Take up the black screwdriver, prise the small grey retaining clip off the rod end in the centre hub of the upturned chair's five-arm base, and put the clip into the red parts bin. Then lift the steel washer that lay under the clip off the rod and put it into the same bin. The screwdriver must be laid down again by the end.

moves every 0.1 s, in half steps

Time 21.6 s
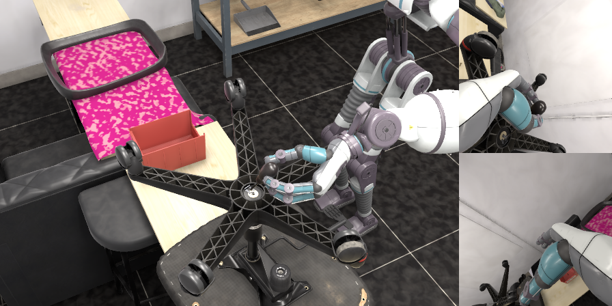C545 R488662641500533406404526509119t521486652i530630654m506630655e504714774 L515708442401506512509458590025t521466653i529421654m506421654e679710494

hold
L499502502
hold
hold
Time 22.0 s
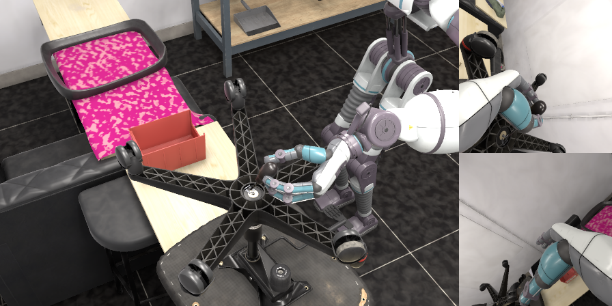C545 R488661641500533406404526509119t521486652i530630654m506630655e505714774 L515708442401506513509458590025t521466653i529421654m506421654e679710494

L498502499
hold
L498498503498500499500
L496490509497500498500
L491482516491500496500
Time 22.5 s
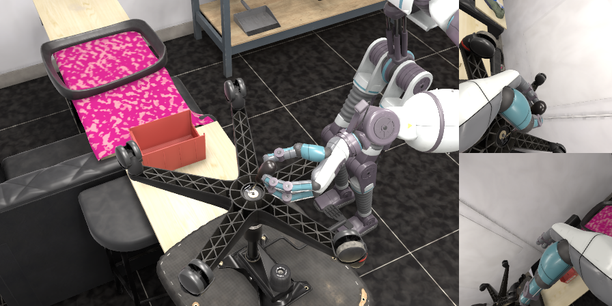C545 R488662641500533406404526509119t521486652i530630654m506630655e505715774 L514707443401507512508459591025t521466653i529421654m506421654e678710494

L488474521486500495500
L486472527485500494500
L481472533483500493500e481506496
L479478536481500492500e481508496
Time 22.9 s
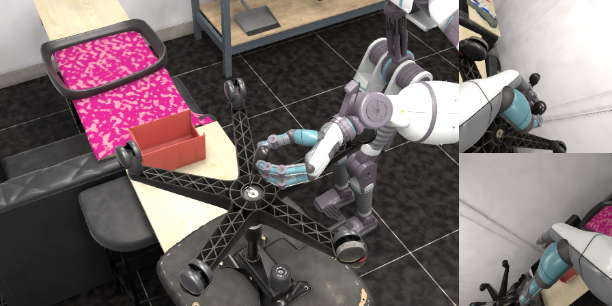C545 R488661641500533406404526509119t521486652i530630654m506630655e505714774 L511702449402514511507470595025t521466653i529421654m506421654e676711493

L477482535480500490500e476508495
L479490532483500490500
L484492525487500493500
L491496516491500496500
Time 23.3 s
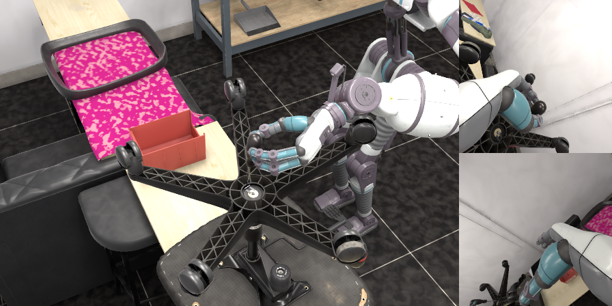C545 R488662641500533406404526509119t521486652i530630654m506630655e505714774 L507700455403521509505480598025t521466653i529421654m506421654e671713492

hold
hold
L500500500
hold
L499502502
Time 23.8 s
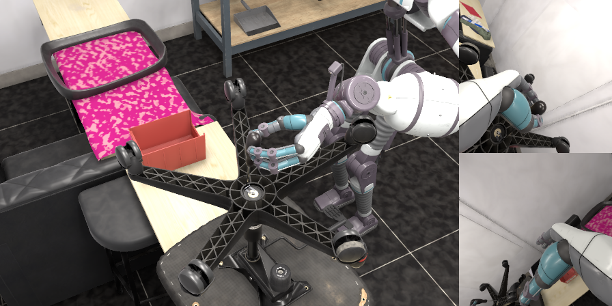C545 R488662641500533406404526509119t521486652i530630654m506630655e505714774 L507700455403521509505482598025t521466653i529421654m506421654e671713492

L499504502
L499508502
L499508502
L500508500
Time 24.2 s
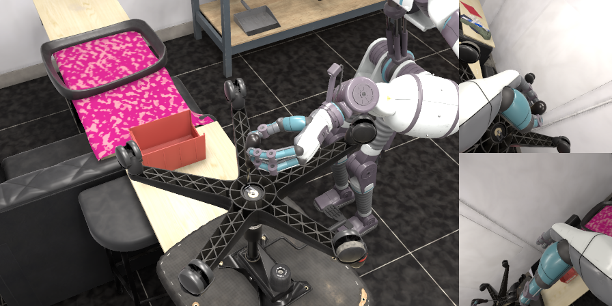C545 R488662641500533406404526509119t521486652i530630654m506630655e505714774 L507701456403521509505482598025t521466653i529421654m506421654e671714492

L501508498
L503506500
L502500504496500499500
L500496507492500497500
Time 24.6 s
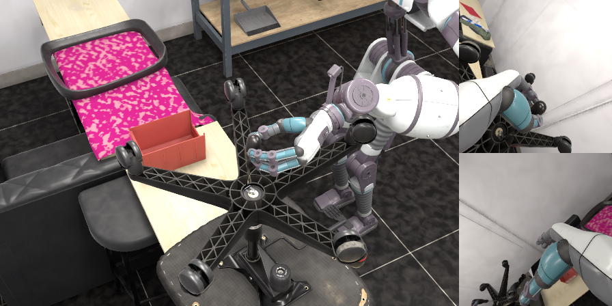C545 R488662641500533406404526509119t521486652i530630654m506630655e505714774 L507702456403522509505484599025t521466653i529421654m506421654e671714492

L501496508491500496500
L500498510494500495500
L501498508492500497500
hold
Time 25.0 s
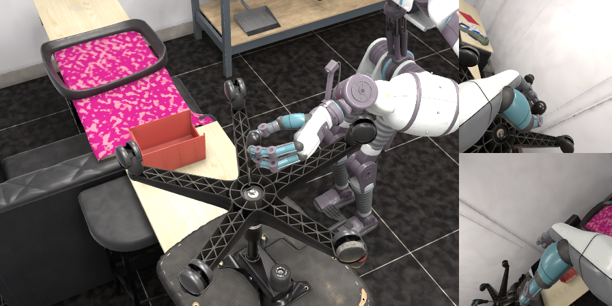C545 R488662641500533406404526509119t521486652i530630654m506630655e505714774 L507702457403525507504489599025t521466653i529421654m506421654e671714492

L502498501
L500498500
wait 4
L502498501
hold
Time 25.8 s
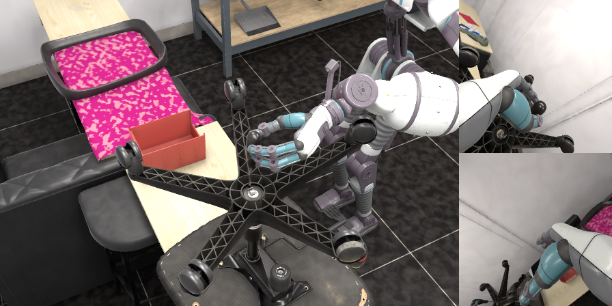C545 R488662641500533406404526509119t521486652i530630654m506630655e505714774 L507701458403525507504489599025t521466653i529421654m506421654e671713492

hold
hold
L500490500
L499478502
L499472502
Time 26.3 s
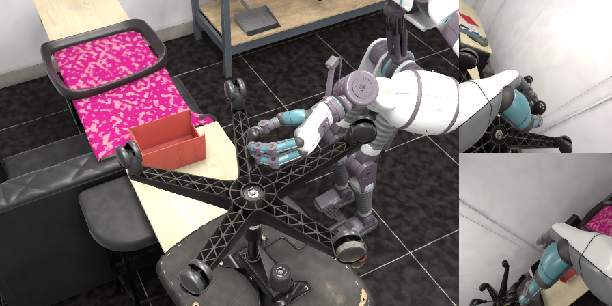C545 R488662641500533406404526509119t521486652i530630654m506630655e505714774 L507698458403525507504489599025t521466653i529421654m506421654e671713492

L503472507500502497500
L514464528498508496500
L531454552496516492500
L542460575494524488500
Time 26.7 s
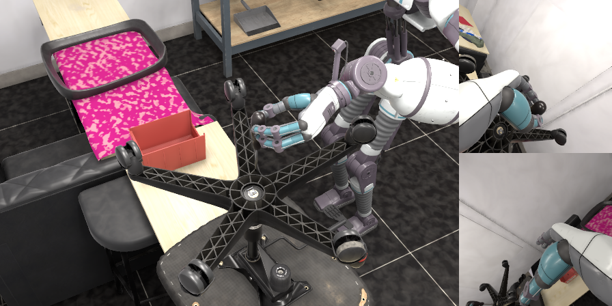C545 R488662641500533406404526509119t521486652i530630654m506630655e505714774 L511691465405529514511491599025t521467653i529421654m506421654e674709492

L545472592492530487500
L539486600492532484500
L532492599492534484500
L525498599492536484500
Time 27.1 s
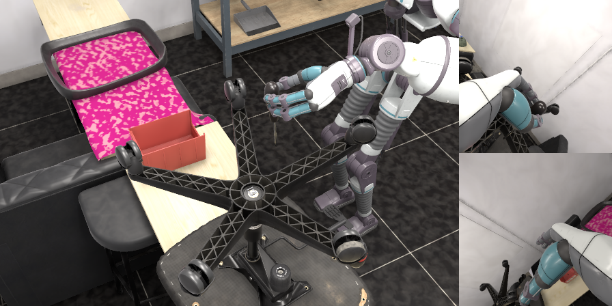C545 R488662641500533405404526509119t521486652i530630654m506630655e505714774 L519689486414540531532494595025t521467653i529422654m506421654e684700495

L519502600491538486500
L513504601491538486500
L511508601492538487500
L505512602491538489500
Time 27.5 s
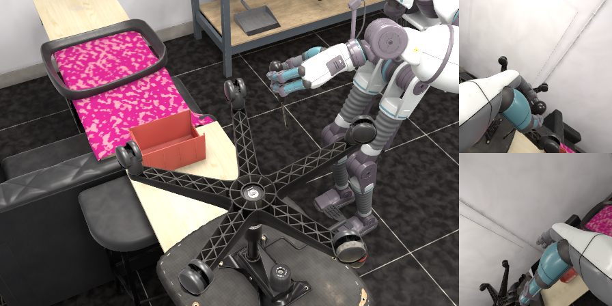C545 R488662641500533406404526509119t521486652i530630654m506630655e505714774 L523690507428550549554496584025t521467653i529422654m506421654e687698496

L501518602490538490500
L496522601490538490500
L495526600490536490500
L492532600489536492500e455526487
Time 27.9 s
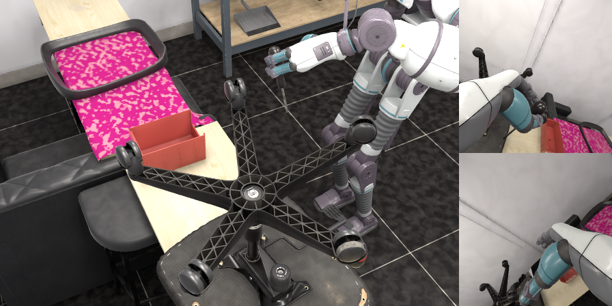C545 R488662641500533406404526509119t521486652i530630654m506630655e505714774 L523694526443557559571498570025t521467653i529422654m506421654e681702494

L491536602487538493500
L489542601486538495500
L489550598486536495500
L488558595485534497500
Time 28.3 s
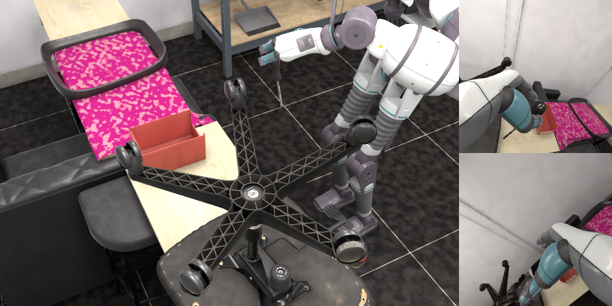C545 R488662641500533406404526509119t521486652i530630654m506630655e505714774 L522705550464567565588502547025t521467653i529422654m506421654e670709491

L487564589484534498500
L488572585482532502500
L490578579479530502500
L493584571478528504500
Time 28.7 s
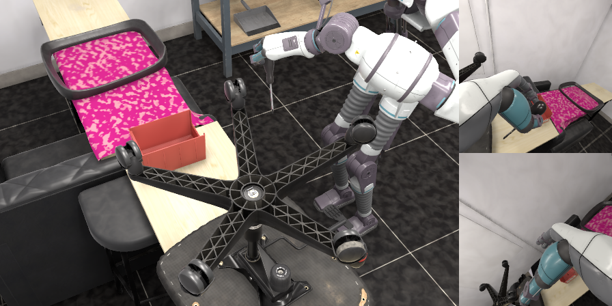C545 R488662641500533406404526509119t521486652i530630654m506630655e505714774 L521718565476574563596507528025t521467653i529422654m506421654e658719491

L494592563476528505500
L495598551474526506500e469536505
L497602542472524504500e471534506
L497604532469522505500e475534507
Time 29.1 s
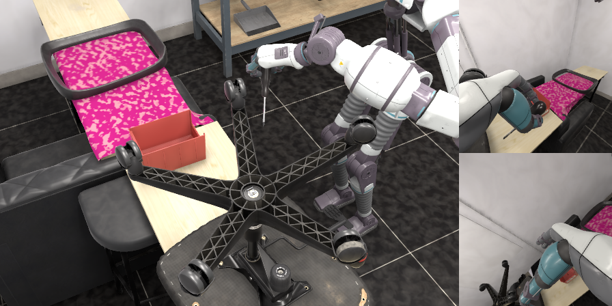C545 R488662641500533406404526509119t521486652i530630654m506630655e504715774 L520742576485586550599514505025t521467653i529422654m506421654e651727492

L494606525469520505500
L491606516468518507500
L490608510466518505500
L489608502465518504500t504473492i500517494m499510496
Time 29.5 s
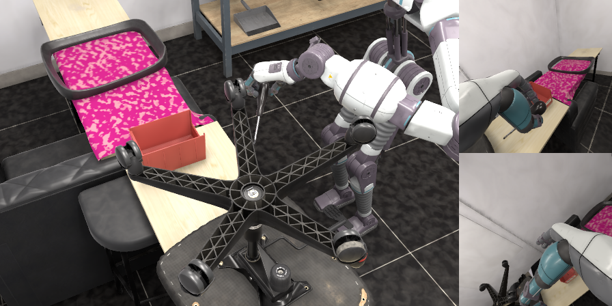C545 R488662641500533406404526509119t521486652i530630654m506630655e504714774 L518765579487594530598517488025t521467653i530422654m506421654e646735494

L484608498466516503500
L477606494466516503500e471536513
L473606490466516503500e467536515
L466604485466514503500e463536517
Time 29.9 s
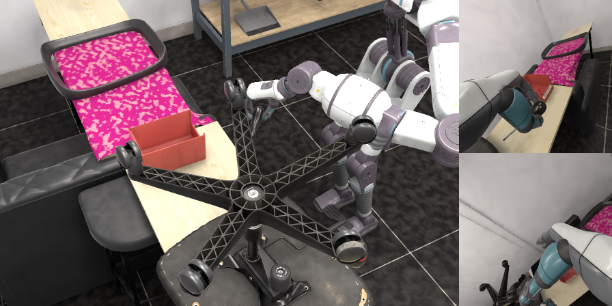C545 R488662641500533406404526509119t521486652i530630654m506630655e504714774 L513787576487599508595514472025t522467653i530421654m505421654e640743497

L463602483467514501500
L454598482470514501500
L450596481470512501500
L444594482473510500500
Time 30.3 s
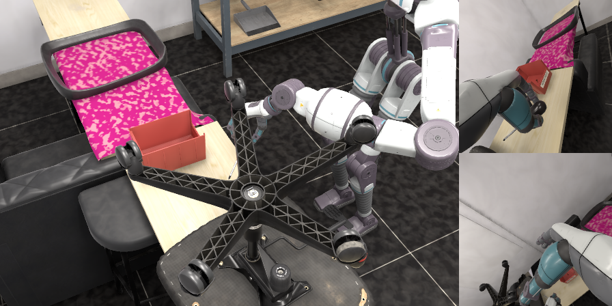C545 R488662641500533406404526509119t521486652i530630654m506630655e505714774 L505806572487599491592508462025t522467653i530421654m505421654e631752502

L441590482474510501500
L441586482477508501500
L447580484482506502500e451528526
L458572490487504501500
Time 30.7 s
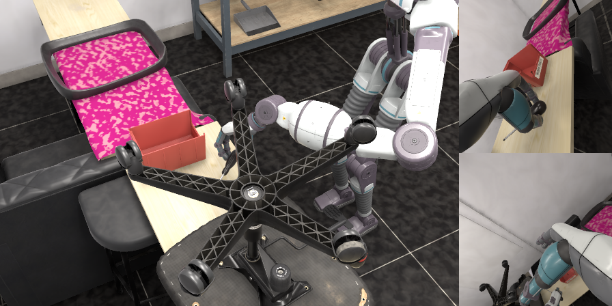C545 R488662641500533406404526509119t521486652i530630654m506630655e504714774 L492826568486596475589501455025t522467653i530421654m505421654e620759508

L469562492492504501500
L484548495t502473491
L495534496
L500528500
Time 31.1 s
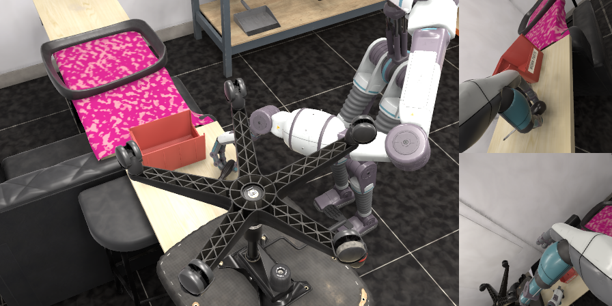C545 R488662641500533406404526509119t521486652i530630654m506630655e504715774 L489835567486595473589500454025t521467653i530421654m505421654e616763512

L502526501
L502518501
hold
hold
hold
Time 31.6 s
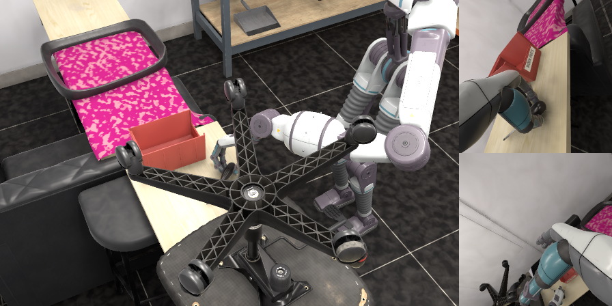C545 R488662641500533406404526509119t521486652i530630654m506630655e504715774 L489839567486595473589500454025t521467653i530422654m505421654e617765513

L500500500t501479495i500513496m501507498
Lt500493499i500504499m500502499
Lt500501500i500499500m499500500
Lm500499500
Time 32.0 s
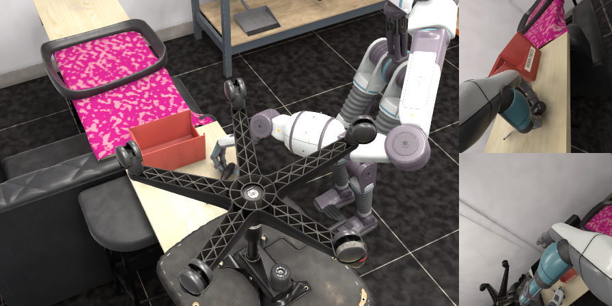C545 R488662641500533406404526509119t521486652i530630654m506630655e504715774 L489839567486595473589500454028t521469653i530420654m504420654e617765513

Li500499500m500499500
Lt500500499i500499500m500499500
Lt500502500i500497500m500497500
Lt500506500i500491500m500492500
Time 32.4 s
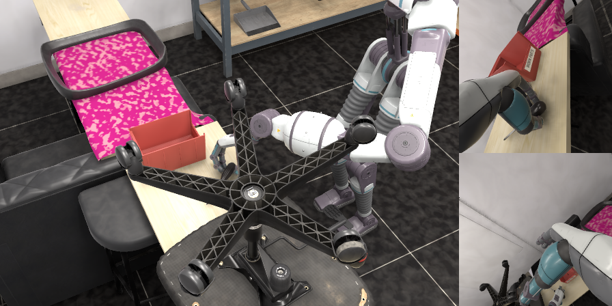C545 R488662641500533406404526509119t521486652i530630654m506630655e504715774 L489839567486595473589500454032t521470653i530418654m505417654e617765513

Lt500509500i500487500m501489500
Lt500507500i500490500
Lt500503500i500496500
hold
L500498500m500499500
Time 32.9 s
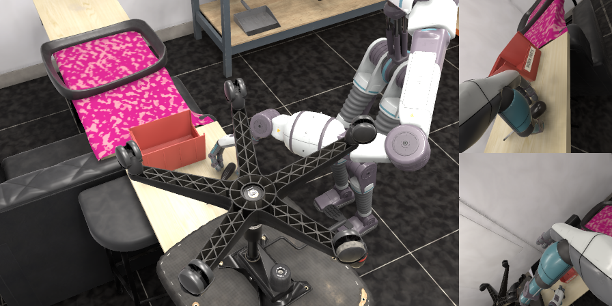C545 R488662641500533406404526509119t521486652i530630654m506630655e504715774 L489839567486595473589500454050t521478653i530407654m506408654e617765513

L502482501
L503464502
L514442501502506504500
L530434499504514508500
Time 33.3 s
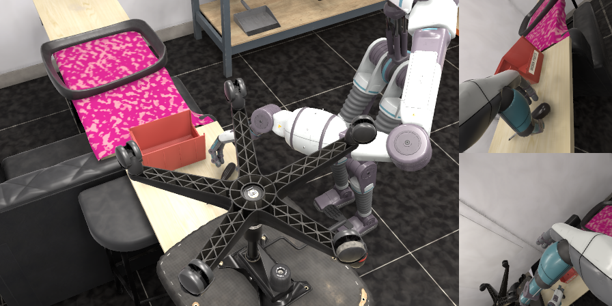C545 R488662641500533406404526509119t521486652i530630654m506630655e504715774 L490834567485595473589501454050t521477653i530407654m505407654e618762510

L546440491509520514500
L560454489515526516500e578440453
L579458500518528516500e591432452
L591452514521526515500
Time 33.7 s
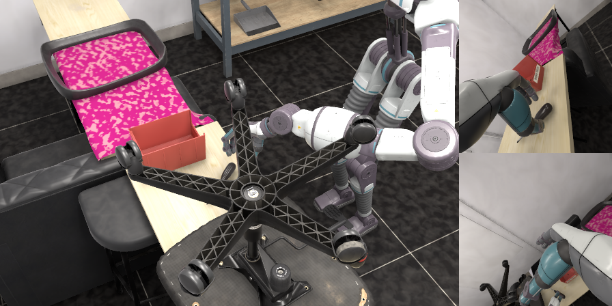C545 R488662641500533405404526509119t521486652i530630654m506630655e505714775 L499822566472595483580513441050t521477653i530407654m505407654e634751501

L591444528525524510500
L579430535527522507500
L566418538526518504500
L557422537524514500500
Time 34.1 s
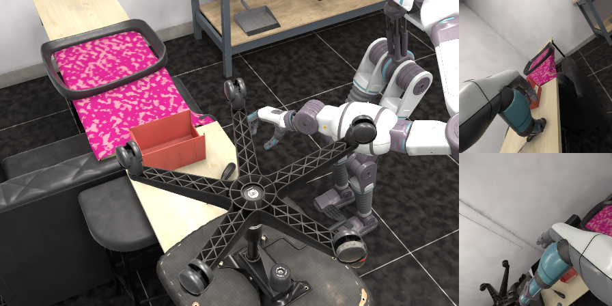C545 R488661641500533405404526509119t521486652i530630654m506630655e505714774 L517809573464593503568529433050t521477653i530407654m505407654e649737495

L534448525517508497500
L513480512
L502498504504502498500
hold
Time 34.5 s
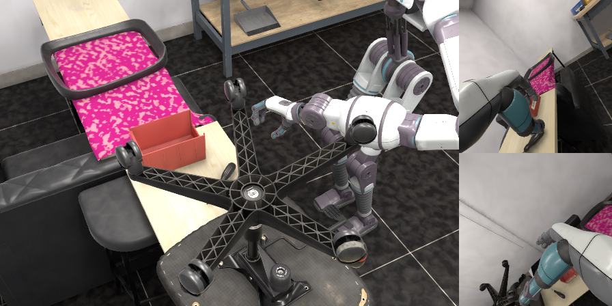C545 R488662641500533406404526509119t521486652i530630654m506630655e505715774 L523800578465593513565535432050t521477653i530407654m505407654e651732493

hold
Li500499500
Lt500504501i500494501m500498500
Lt500515502i501482502m501489501
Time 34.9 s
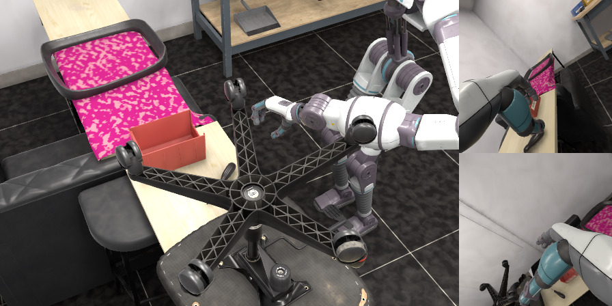C545 R488662641500533406404526509119t521486652i530630654m506630655e505714774 L523800577465592514565535432052t521478653i530406655m505406654e651731493

Lt500527501i502476502m502476502
Lt501529499i503471498m503470501
Lt501521497i503481497m503475499
hold
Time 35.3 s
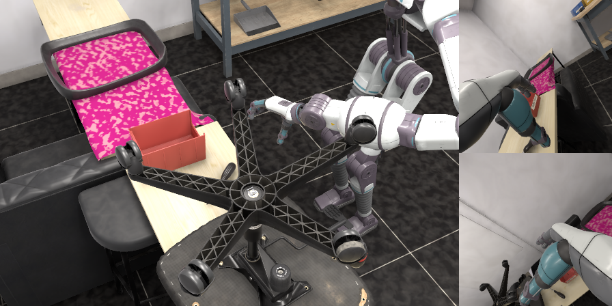C545 R488662641500533406404526509119t521486652i530630654m506630655e505714774 L523800577465593514565535432114t522509653i533373655m508375656e651731493

Li501497499
hold
L503494502t500495501i500502500m500501499
L515462516510502497500t500491502i500505501m500505500
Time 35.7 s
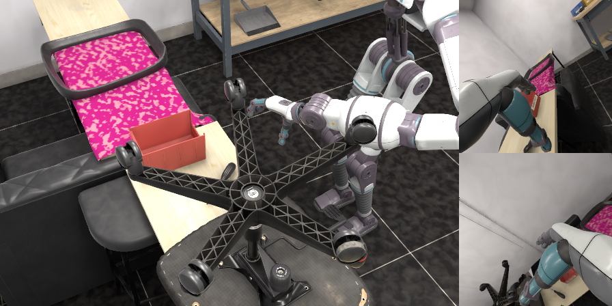C545 R488662641500533406404526509119t521486652i530630654m506630655e505714774 L523799578465593514565535432117t522510653i534374655m509371654e652731493

L531426529519504494500t500489501i500508500m500508500
L535402537524504490500t500489500i500507499m500510500
L529398538525504486500t500490500m500510500
L517394535525500483500t499490500i500506499m500511500e499466492
